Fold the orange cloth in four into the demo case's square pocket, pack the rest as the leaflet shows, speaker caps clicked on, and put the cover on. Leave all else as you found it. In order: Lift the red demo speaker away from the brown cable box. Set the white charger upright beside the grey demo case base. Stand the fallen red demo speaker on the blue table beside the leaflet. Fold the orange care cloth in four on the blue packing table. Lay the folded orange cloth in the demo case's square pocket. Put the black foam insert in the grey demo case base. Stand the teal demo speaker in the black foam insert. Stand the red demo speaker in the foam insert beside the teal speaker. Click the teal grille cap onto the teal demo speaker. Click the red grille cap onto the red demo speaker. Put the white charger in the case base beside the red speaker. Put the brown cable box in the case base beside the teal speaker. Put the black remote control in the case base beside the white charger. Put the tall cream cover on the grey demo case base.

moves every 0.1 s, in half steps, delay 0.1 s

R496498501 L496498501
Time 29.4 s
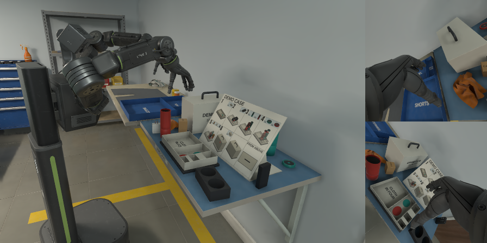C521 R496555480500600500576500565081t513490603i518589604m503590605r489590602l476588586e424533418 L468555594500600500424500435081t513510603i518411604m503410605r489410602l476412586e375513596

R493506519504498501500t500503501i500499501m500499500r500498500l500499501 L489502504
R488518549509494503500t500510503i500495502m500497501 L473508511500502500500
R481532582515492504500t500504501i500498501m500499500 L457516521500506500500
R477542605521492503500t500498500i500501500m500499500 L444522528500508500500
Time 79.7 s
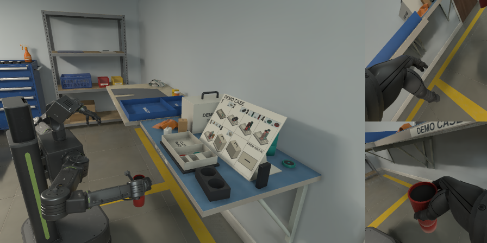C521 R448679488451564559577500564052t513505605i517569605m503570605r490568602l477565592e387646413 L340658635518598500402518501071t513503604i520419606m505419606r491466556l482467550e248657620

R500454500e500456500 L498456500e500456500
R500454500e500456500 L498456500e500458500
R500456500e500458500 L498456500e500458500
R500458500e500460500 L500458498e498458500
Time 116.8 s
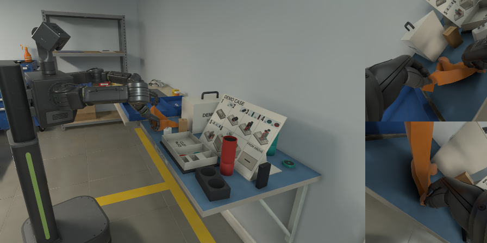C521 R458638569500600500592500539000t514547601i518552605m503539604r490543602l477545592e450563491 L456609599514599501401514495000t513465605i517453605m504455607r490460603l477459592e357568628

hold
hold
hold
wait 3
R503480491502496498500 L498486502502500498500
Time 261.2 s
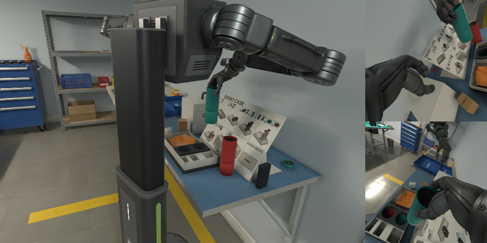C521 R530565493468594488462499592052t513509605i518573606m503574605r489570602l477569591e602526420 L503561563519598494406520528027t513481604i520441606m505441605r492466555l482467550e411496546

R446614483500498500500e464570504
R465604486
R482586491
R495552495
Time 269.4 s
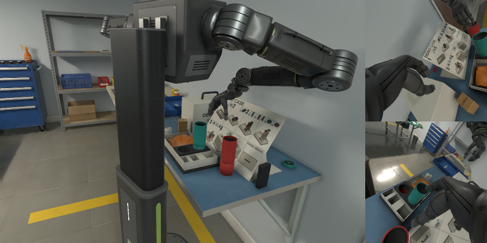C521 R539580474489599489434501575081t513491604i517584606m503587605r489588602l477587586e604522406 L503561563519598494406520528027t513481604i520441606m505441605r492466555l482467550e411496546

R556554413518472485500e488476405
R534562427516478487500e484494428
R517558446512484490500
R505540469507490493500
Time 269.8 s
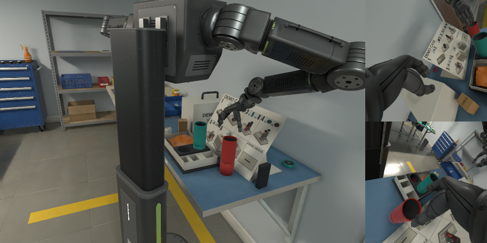C521 R549589460498600498423499563081t513491604i517584606m503587605r489588602l477587586e603517390 L503560563519598494406520528027t513481604i520441606m505441605r492466555l482467550e411495546

hold
hold
hold
hold
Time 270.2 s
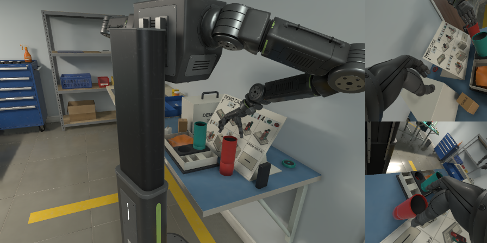C521 R550593458500600500421500561081t513491604i517584606m503587605r489588602l477587586e602518387 L504561563519598494406520528027t513481604i520441606m505441605r492466555l482467550e411495546

R500516498
R500534498
R500548498
R498552498
R500550498
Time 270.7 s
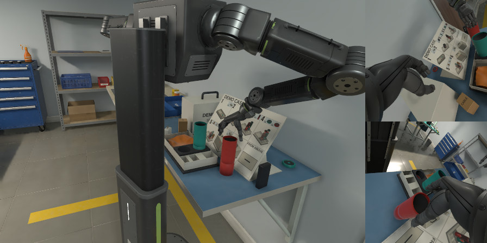C521 R550599458500600500421500561081t513491604i517584606m503587605r489588602l477587586e601521389 L503561563519598494406520528027t513481604i520441606m505441605r492466555l482467550e411495546

R498544498
R500528498
hold
hold
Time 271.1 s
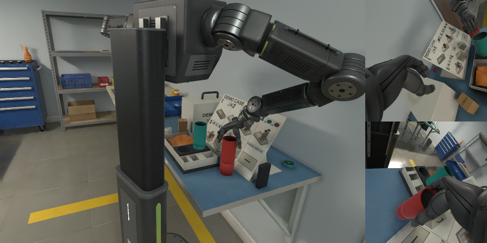C521 R549605458500600500421500561081t513491604i517584606m503587605r489588602l477587586e601524391 L503561563519598494406520528027t513481604i520441606m505441605r492466555l482467550e411495546

hold
Rt500506501i500500499m500498500r500498500l500498501
Rt500508501i500498500m500495500r500496500l500496502
Rr500496500l500497501
Rt500505500i500505499m500495500r500496500
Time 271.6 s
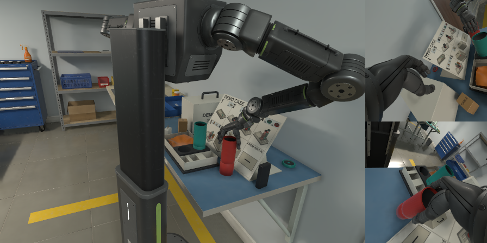C521 R549606458500600500421500561071t513499605i517580607m503583605r489585602l477583588e601524391 L503561563519598494406520528027t513481604i520441606m505441605r492466555l482467550e411495546

Rt500504500m500495500r500495500
Rt500504500m500495500l500496502
Rt500505500m500495500r500495500l500491504
Rm500495500r500495500l500486503
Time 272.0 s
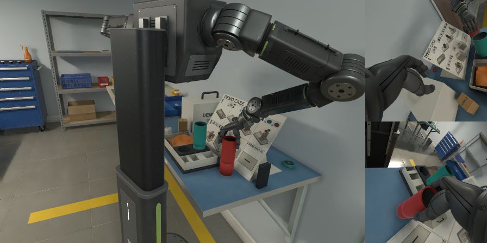C521 R550606458500600500421500561066t513503605i517585606m503578605r490580602l477581589e601524391 L503561563519598494406520528027t513481604i520441606m505441605r492466555l482467550e411495546

Rt500504500m500495500r500495500l500490502
Rt500501500m500495500r500495500l500494500
Rt500507500i500498501m500498500r500500499l500503500
Rt501524497i500489502m500494499r500502500l500508499
Rt503539491i500480503m501490499r500502500
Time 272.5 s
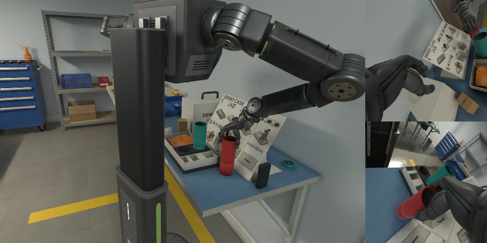C521 R550606458500600500421500561061t513506605i517584606m503574605r490574602l477571592e601524391 L503561563519598494406520528027t513481604i520441606m505441605r492466555l482467550e411495546

Rt503541488i500480502m501486498
R498500498t503541486i499483501m501481497r500499500
Rt503542485i499484499r500497500l500497501
Rr500497500
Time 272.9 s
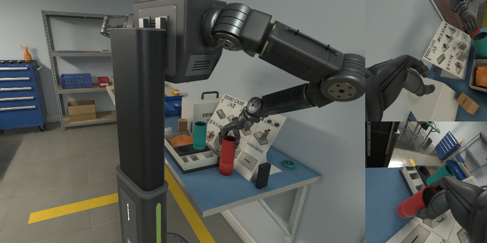C521 R550606458501600500421501561053t513510605i518575608m503575605r490575602l477577591e601524391 L503561563519598494406520528027t513481604i520441606m505441605r492466555l482467550e411495546

Rm501480496
hold
hold
hold
hold
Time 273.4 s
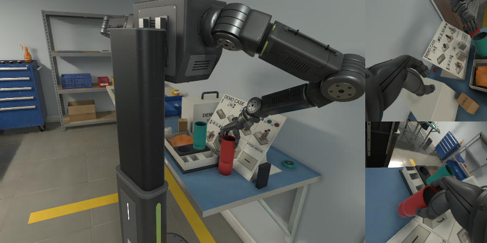C521 R550606458501600500421501561052t514512605i518576606m502577605r489573602l477574592e601524391 L503561563519598494406520528027t513481604i520441606m505441605r492466555l482467550e411495546

Rt501539486i498484500m502478496r500494500
hold
R498500498
hold
hold
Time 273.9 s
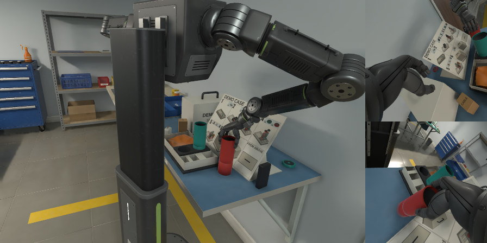C521 R549606458500600500421500561052t514512605i518576606m503577605r489572602l477574592e601524391 L503561563519598494406520528027t513481604i520441606m505441605r492466555l482467550e411495546

hold
R498470500500494502500
R494438501498486502500
R473410509497476505500
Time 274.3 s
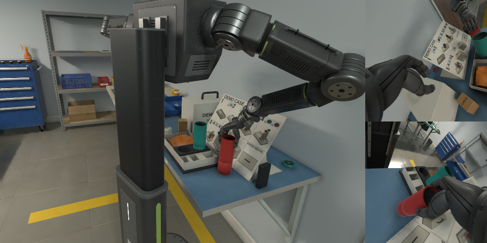C521 R549602458500600500419500558052t514512605i518576606m503577605r489572602l477574592e602522391 L504561563519598494406520528027t513481604i520441606m505441605r492466555l482467550e411496546

R448402515493468505500
R419412522492464503500e522486583
R399428529494462503500
R388446535498464500500
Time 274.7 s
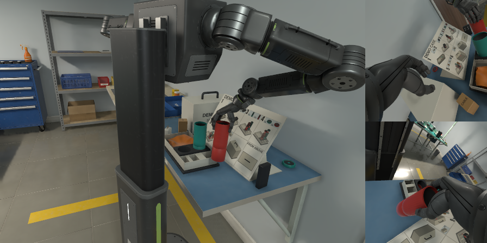C521 R538587462498600496409500541052t514512605i518576606m503577605r489572602l477574592e605519402 L504561563519598494406520528027t513481604i520441606m505441605r492466555l482467550e411496546

R383460542500466500500
R385474550504470499500t500539486r501496500
R386486558506472499500
R396502568510474498500
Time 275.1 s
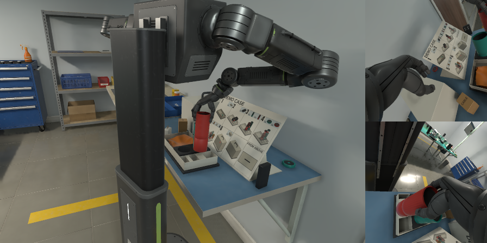C521 R520582469500600496403501524052t514512605i518576606m503577605r489572602l477574592e603523421 L503561563519598494406520528027t513481604i520441606m505441605r492466555l482467550e411496546

R411516574512478498500t500539486r501495499
R439534559510486498500
R468544538
R489536516
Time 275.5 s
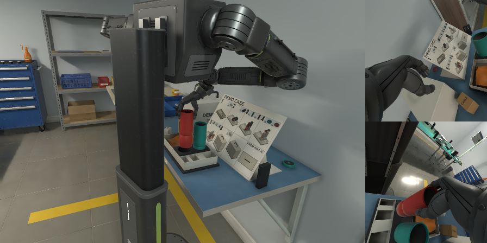C521 R506585480502600501401502513052t513512605i518576607m503577605r489572602l477574592e593530442 L503561563519598494406520528027t513481604i520441606m505441605r492466555l482467550e411496546

hold
hold
hold
hold
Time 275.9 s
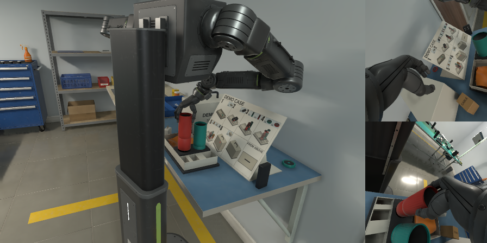C521 R505589482501600502401501513052t513512605i518576607m503577605r489572602l477574592e591532444 L504561563519598494406520528027t513481604i520441606m505441605r492466555l482467550e411496546

R500500498502500500500
hold
R501502494504500499500
R499502494504500499500
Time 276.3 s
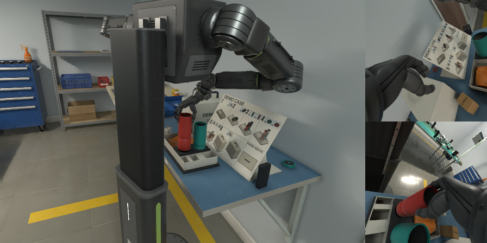C521 R505589482502600503401501512052t513512605i518576607m503577605r489572602l477574592e591533443 L503561563519598494406520528027t513481604i520441606m505441605r492466555l482467550e411496546

R499504494504500499500
hold
hold
R500502498
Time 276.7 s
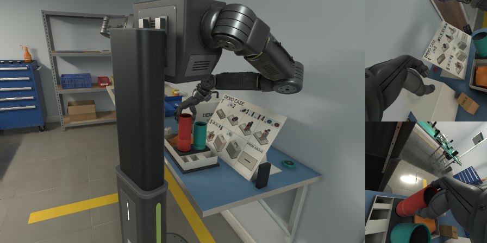C521 R505590482502600504401501512052t513512605i518576607m503577605r489572602l477574592e591533443 L503561563519598494406520528027t513481604i520441606m505441605r492466555l482467550e411496546

R502508498
R501512496
R499512496
R499514496
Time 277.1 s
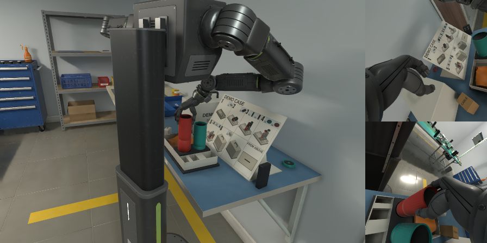C521 R505592481502600504401501513052t513512605i518576607m503577605r489572602l477574592e590534442 L503561563519598494406520528027t513481604i520441606m505441605r492466555l482467550e411496546

R500516498
R500498498500500500500
R500494498500500498500m502478496r501496500
hold
